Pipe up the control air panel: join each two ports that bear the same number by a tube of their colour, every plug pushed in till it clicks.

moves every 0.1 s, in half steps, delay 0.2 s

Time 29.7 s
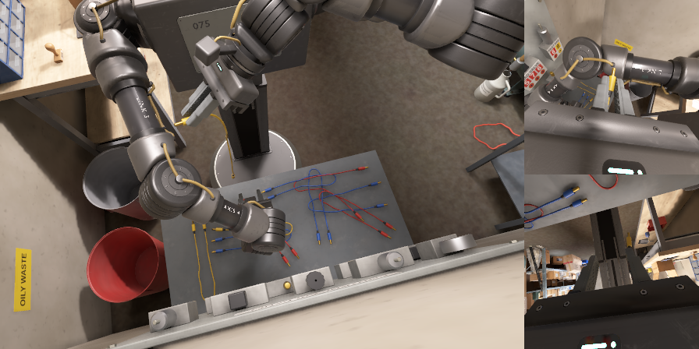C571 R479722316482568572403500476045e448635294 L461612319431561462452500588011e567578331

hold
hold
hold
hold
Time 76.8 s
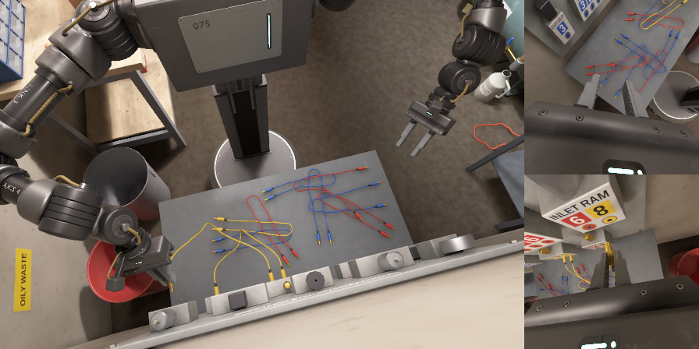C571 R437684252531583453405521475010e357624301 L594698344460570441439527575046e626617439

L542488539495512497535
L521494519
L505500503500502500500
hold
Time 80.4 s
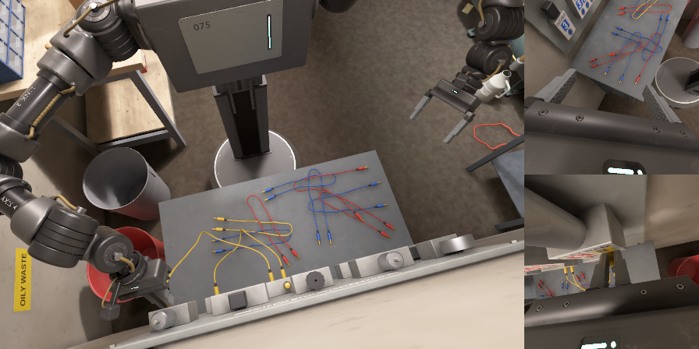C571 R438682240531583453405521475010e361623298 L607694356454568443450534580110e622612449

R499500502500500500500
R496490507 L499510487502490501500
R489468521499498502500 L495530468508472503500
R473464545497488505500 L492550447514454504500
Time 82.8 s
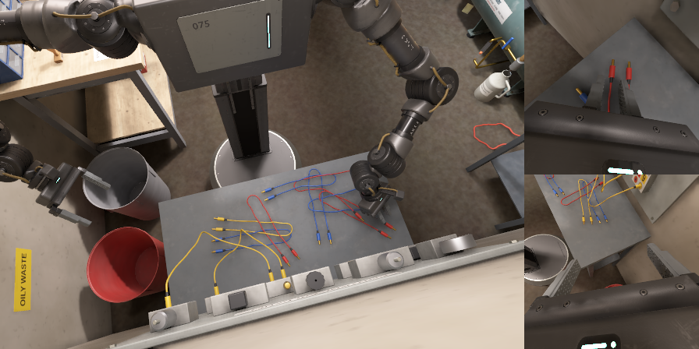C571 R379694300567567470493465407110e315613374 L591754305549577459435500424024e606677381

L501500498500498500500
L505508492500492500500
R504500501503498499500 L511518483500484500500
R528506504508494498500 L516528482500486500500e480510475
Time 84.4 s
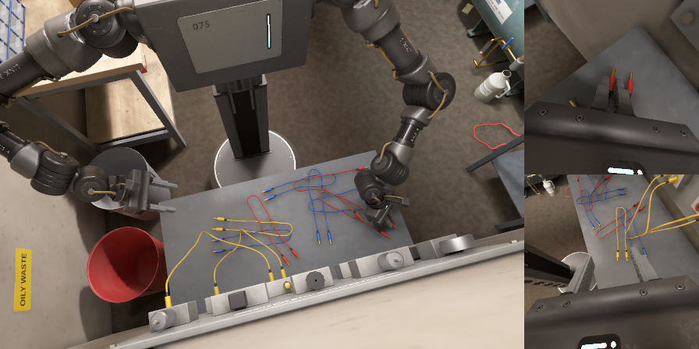C571 R430706309577564501508492401060e326632337 L597756301551577461440500420010e604678378

R615528522503500495500 L476408525498540506500
R615528522504500493500 L468414520496540502500
R614528519504502493500 L459422516494540501500
R614526519503502495500 L450426511490540501500
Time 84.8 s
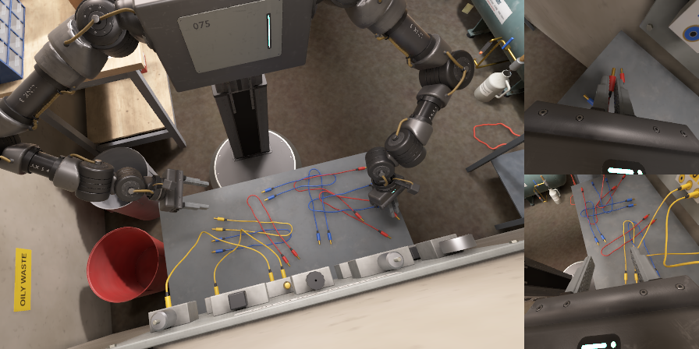C571 R452712312579561503509494401060e338643322 L593738306538578450423497436010e613670387

R614526519503500495500e594564451 L445430507486540500500
R616524520502500494500e599560457 L441436507484538499500
R616524520502500494500 L436438506481536500500
R615522522503502495500 L435442505479534499500
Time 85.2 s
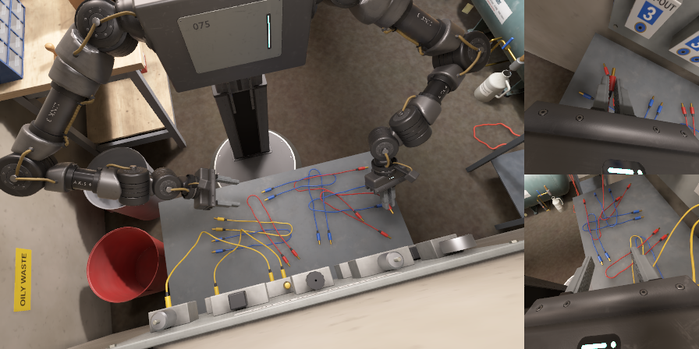C571 R471716315581558504508496400060e354657312 L585726308525575439411494455010e620662394

R615520522503502495500 L432446506478534497500
R616518523 L426454507476532496500
R614516519501500496500e607544489 L425462509473530494500
R605516518503500495500e600536493 L430482509472520491500
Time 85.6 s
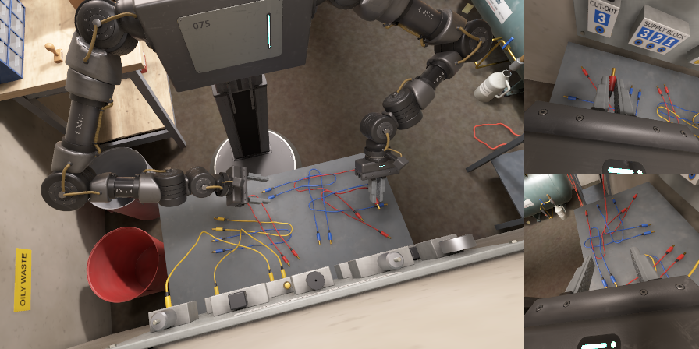C571 R496721319584555505507498400060e374668306 L571714310509565425402491481010e621661402

R592518517e588532500 L443500511472510489500
R587518516502502497500e583532508 L452508512474502485500
R590522516501502496500e587532513 L460496514475498484500
R589528517 L466488511480496487500e413582534
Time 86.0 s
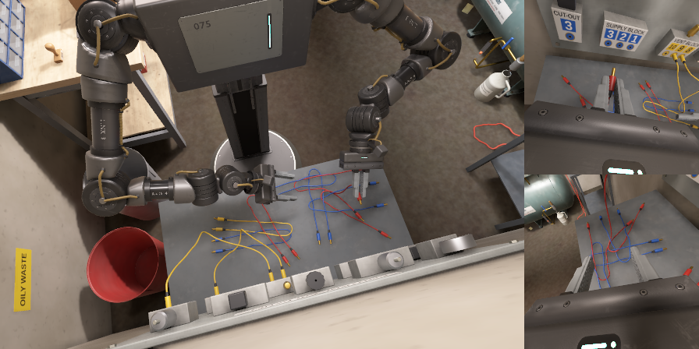C571 R514724322585553506507499400060e393676305 L559711311501553415400493494010e613676411

R570534514502500497500 L483490508e450544518
R549530508 Le481516504
R522520503 L498502499498500499500
hold
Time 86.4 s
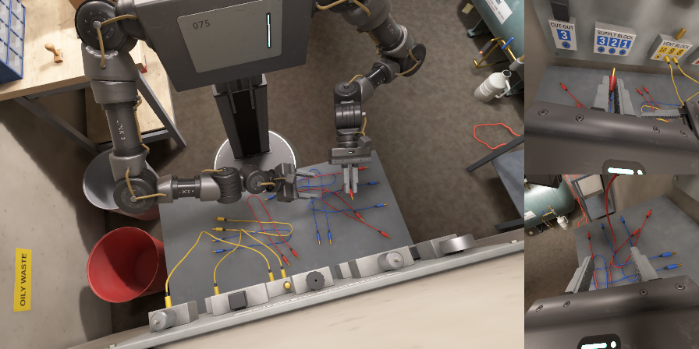C571 R531730325586550506507500400060e409682308 L553709314506541409400500493010e598692418

hold
hold
hold
hold
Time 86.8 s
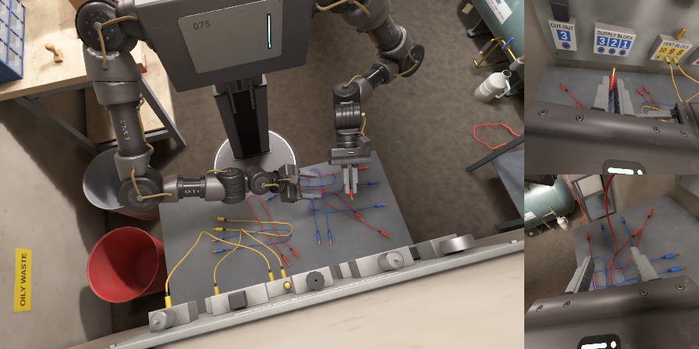C571 R533732326586550506507500400060e412683309 L553709314506540409400500493010e597692419

R526506500
R550510499
R577514502
R586518503
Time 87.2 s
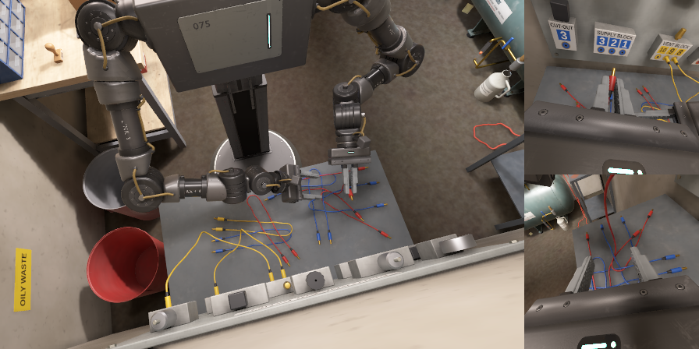C571 R535732325586550506507500400060e413683309 L553709314506540409400500494010e597692419

R589520506
R583520504500500500480
R571516505e575496525
R554512504500502500460
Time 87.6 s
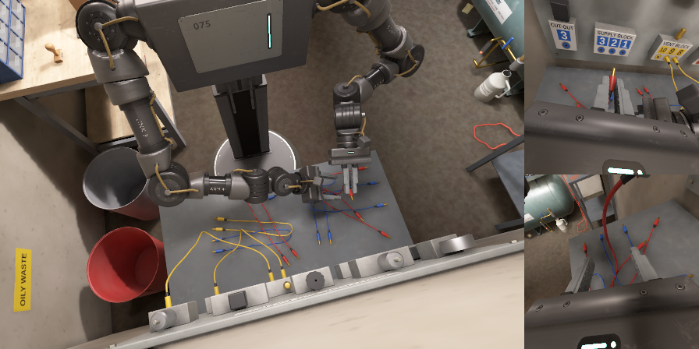C571 R552736326586550506507500400060e428685313 L553710314506540409400500493010e597693419

R532506502499502502460
R512502500500500500460
R500500500500500500460
R498500499500500500467
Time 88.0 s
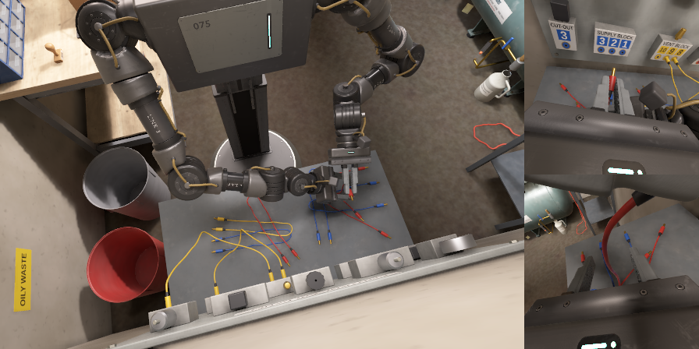C571 R561738326586550506507500400058e440685317 L553710314506540409400500494010e597692419

L500498500
R500500500
hold
L500496500498504499500
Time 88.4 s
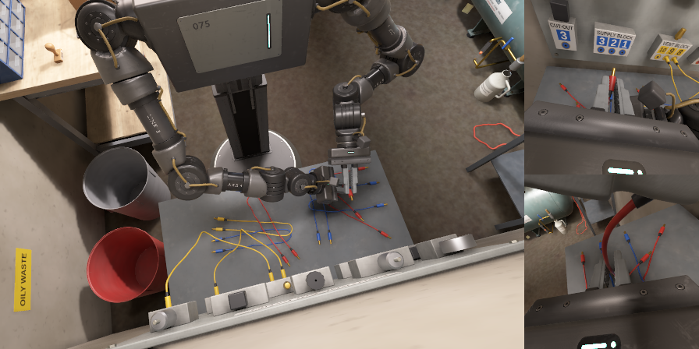C571 R561738326586550506507500400010e441684317 L553709314506540409400500494010e597692419

R497510501 L503480507486520500500
R498520499 L506462516473540501500
R500528500 L508444524465554503500
R503528502 L509428527464560508500
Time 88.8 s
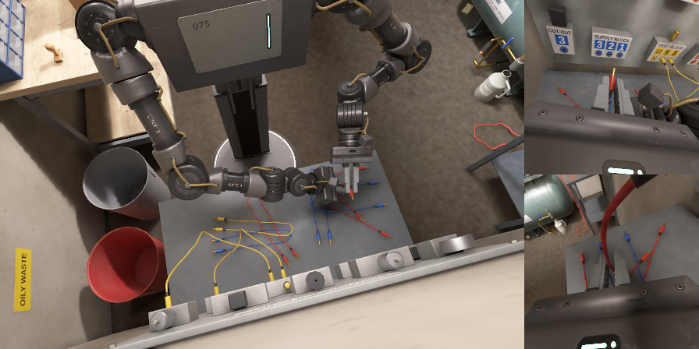C571 R561739326586550506507500400010e441685317 L553707314500535406400500500010e601689419

R501530503 L510416525464560512500
R497528501 L509406523464560515500
R497520498 L509396520465560518500
R498510499 L511386519466560519500
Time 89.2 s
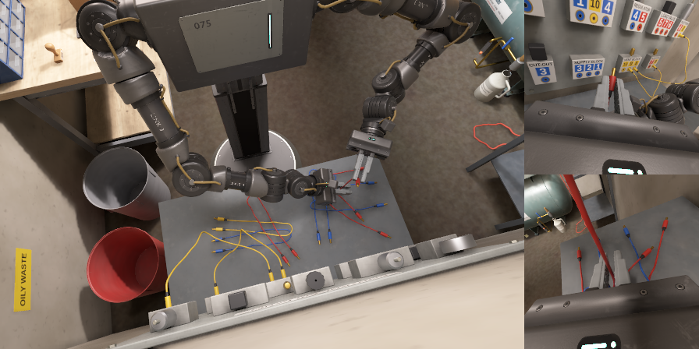C571 R561745327586550506507500400010e442687320 L555694319464512408407499537010e620663423

R500504500 L512380518469558523500
R500502500 L514376516472556525500
L510372514475548524500
R497504498500500500514 L508372513481538519500
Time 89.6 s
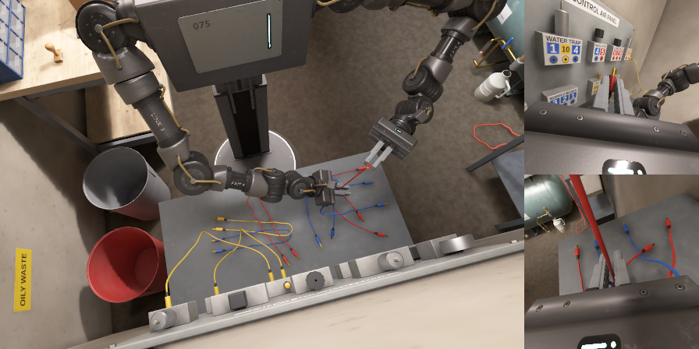C571 R561747326586550506507500400010e443688322 L558673322432488428427499569010e626646423

L504370512487522513500
L502374516
L501384517
L502398518
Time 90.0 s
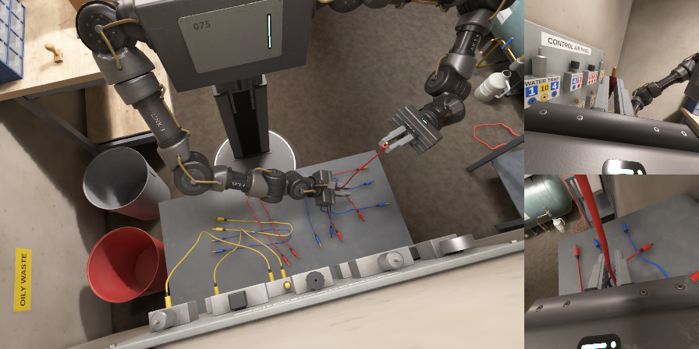C571 R561747326586550506507500400020e443687321 L559649324420473446444500583010e628640421

L501412517
R500500500 L502422516
L501426510
L501426503
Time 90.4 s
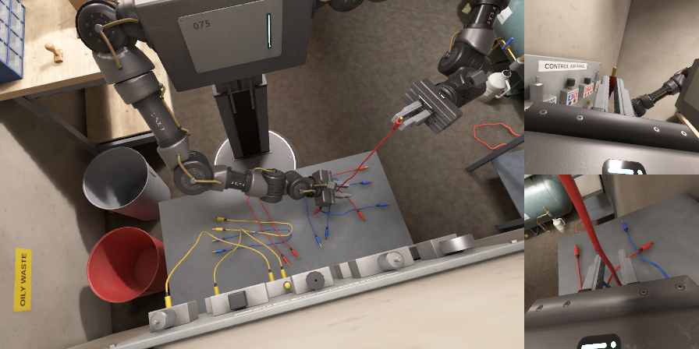C571 R561747326586550506507500400024e443688322 L560630328420473446444500583010e630626425

L499426502
L500428500
L500426500
L498428499
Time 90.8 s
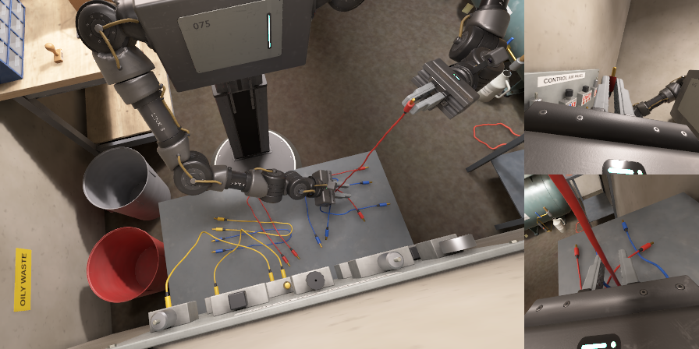C571 R561747326586550506507500400024e443688322 L560616329420473447444500583010e629618428

L500428500
R500500500500500500490 L500430500
R500500500500500500482 L500436500e498496506
L499440502
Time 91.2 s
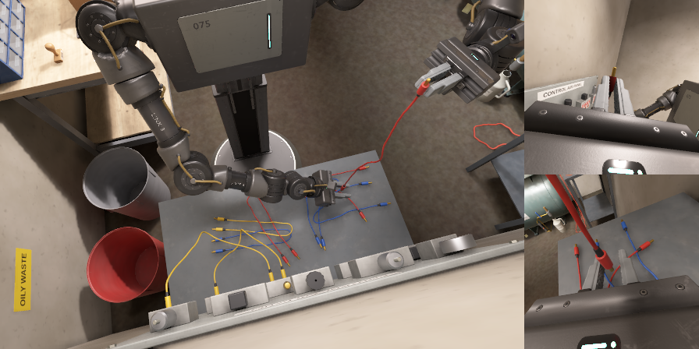C571 R561747326586550506507500400024e443688322 L560602329420472447444500583010e629613430

L500440500
L500442500
L498442499
R497498501500500500540 L498446499
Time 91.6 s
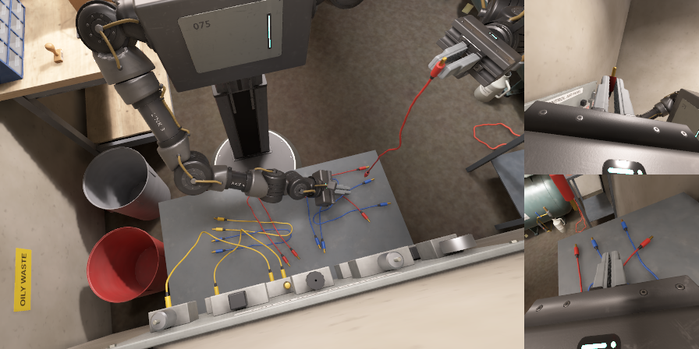C571 R561747326586550506507500400003e443688322 L560591329420472447444500583010e628612431

R484492499500500500540 L500462500
R468486498500500500538
R442474493e436496466
R421464494e416492457
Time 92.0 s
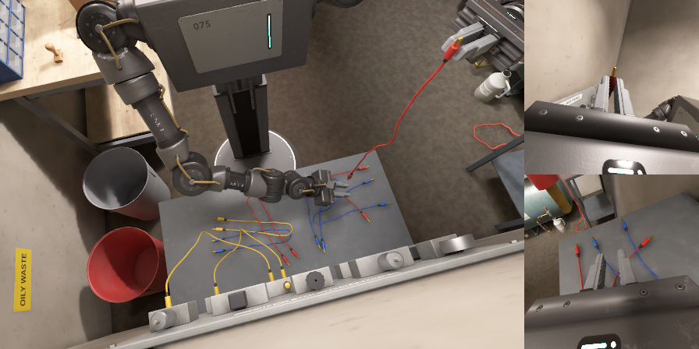C571 R559746326586550506507500400028e442688321 L560582329420472447444500583010e629613429

R404456490e399488454
R399456494e395486460
R404456493e400482466
R420462495e416482474
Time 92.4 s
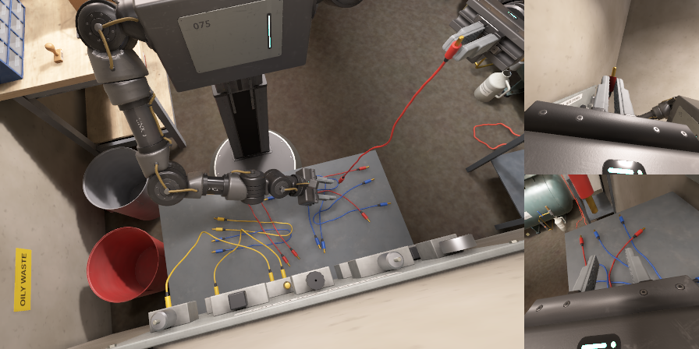C571 R547741325586550506507500400045e427687314 L560582329420472447444500583010e629613430

R450478496e448488485
R481492500
hold
hold
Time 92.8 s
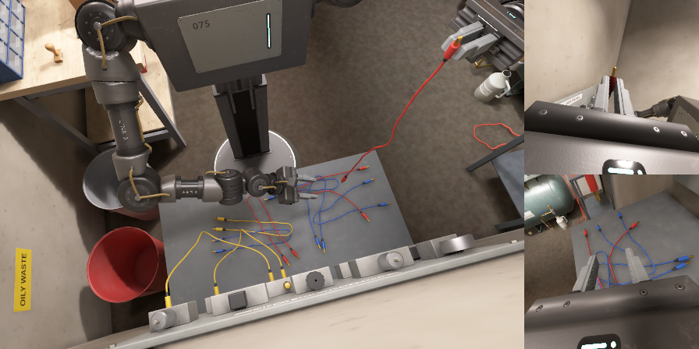C571 R531734324586550506506500400045e411684309 L560582329420472447444500583010e629613429

hold
L497498501
hold
hold
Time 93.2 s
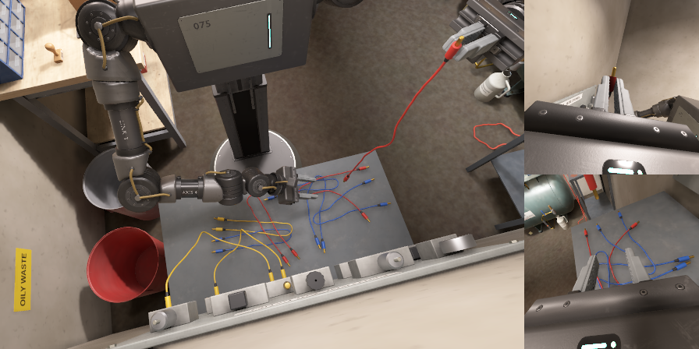C571 R531734324586550506507500400045e410683309 L560582329420472447444500583010e629613430

L500500500
hold
hold
hold
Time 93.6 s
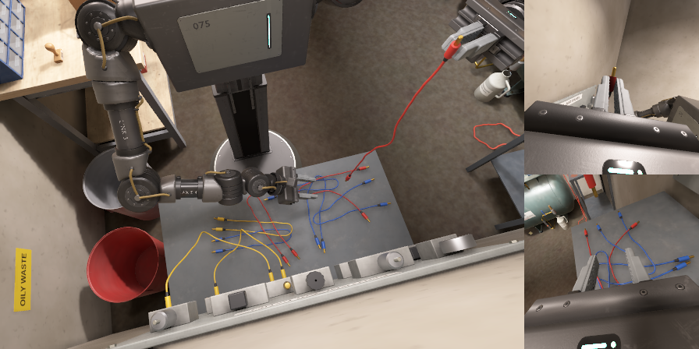C571 R531734324586550506507500400045e410683309 L560582329420472447444500583010e629613429

hold
hold
hold
hold
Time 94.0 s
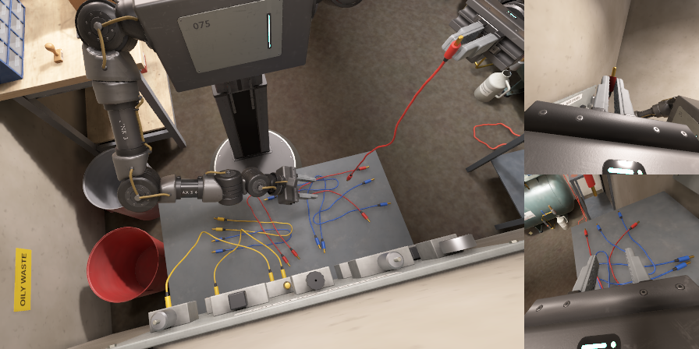C571 R531734324586550506507500400045e410683309 L560582329420472447444500583010e629613429

hold
hold
hold
hold
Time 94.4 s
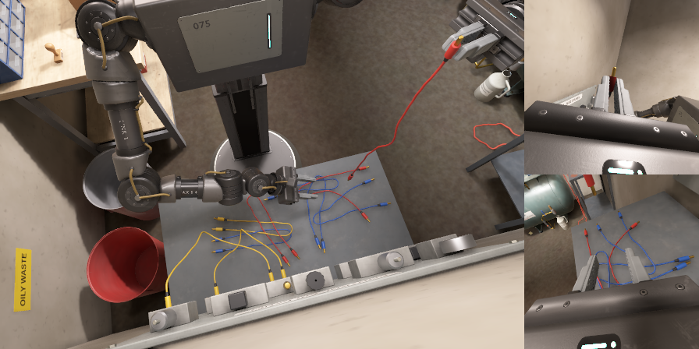C571 R531734324586550506507500400045e410683309 L560582329420472447444500583010e629613429

hold
hold
hold
hold
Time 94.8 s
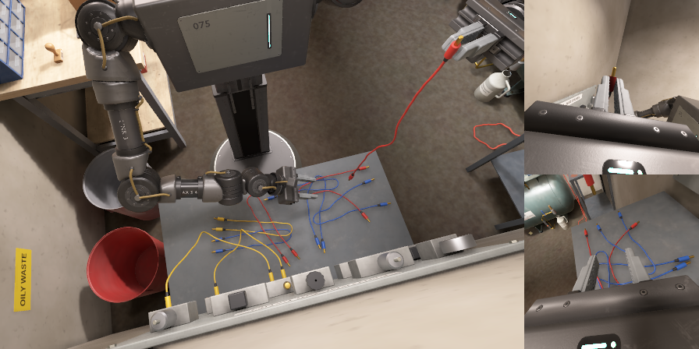C571 R531734324586550506507500400045e410683309 L560582329420472447444500583010e629613429

hold
hold
hold
hold
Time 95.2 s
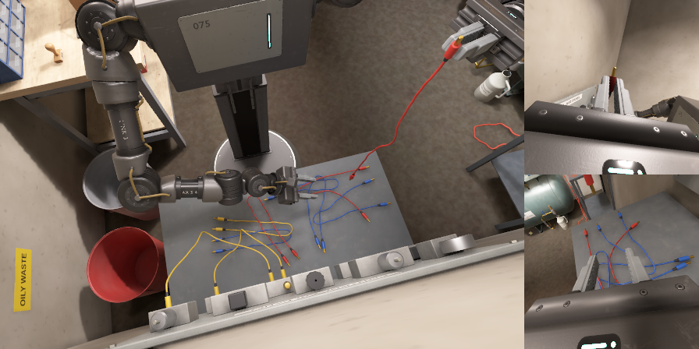C571 R531734324586550506507500400045e410683309 L560582329420472447444500583010e629613429

hold
hold
hold
hold
